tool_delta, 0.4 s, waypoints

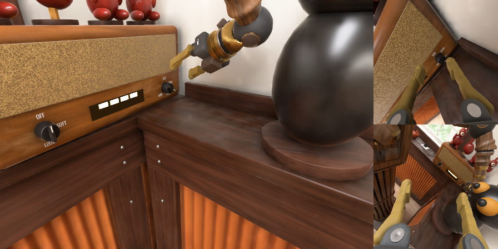R 234 -52 116, -87 39 30, 19 -29 94, 100. L -7 101 559, -63 47 62, 77 47 42, 48. Camera 216, 0 43 90, 100 1 0

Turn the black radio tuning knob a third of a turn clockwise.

R500501500500500500500 L502498492499497499500
